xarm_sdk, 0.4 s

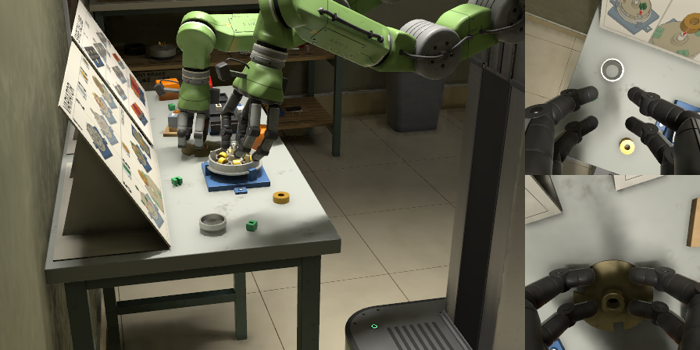R 624 -57 11, 8 -3 -100, -25 -97 0, 30, tips 18 -23 131, 18 23 131, -18 23 131, -18 -23 131. L 571 310 142, 32 11 -94, 33 -95 0, 30, tips 18 23 147, 18 -23 147, -18 -24 147, -18 23 147. Base. Camera 748 1464 605, -17 -90 -40, -98 19 -1
right.set_servo_cartesian([624.5, -56.9, 11.3, 179.8, -5.1, -14.5])
right.set_gripper_position(204)
right.move_thumb(18.4, -23.1, 130.8)
right.move_index(18.4, 23.2, 130.8)
right.move_middle(-18.4, 23.1, 130.8)
right.move_ring(-18.4, -23.1, 130.9)
left.set_servo_cartesian([571.3, 309.6, 142.0, 179.7, -19.9, 19.1])
left.set_gripper_position(201)
left.move_thumb(18.4, 22.9, 146.8)
left.move_index(18.4, -22.9, 146.6)
left.move_middle(-18.4, -23.5, 147.2)
left.move_ring(-18.4, 22.8, 147.0)
base.move(0.0, 0.0, 0.0)

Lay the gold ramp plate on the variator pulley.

right.set_servo_cartesian([623.9, -56.6, -1.7, 179.9, -5.2, -14.5])
right.set_gripper_position(206)
right.move_thumb(18.4, -22.9, 130.8)
right.move_index(18.4, 22.9, 131.0)
right.move_middle(-18.4, 23.8, 130.4)
right.move_ring(-18.4, -22.8, 131.0)
left.set_gripper_position(202)
left.move_thumb(18.4, 23.4, 146.8)
left.move_index(18.4, -22.9, 146.5)
left.move_middle(-18.4, -22.9, 146.9)
left.move_ring(-18.4, 22.9, 147.0)
base.move(0.0, 0.1, 0.0)
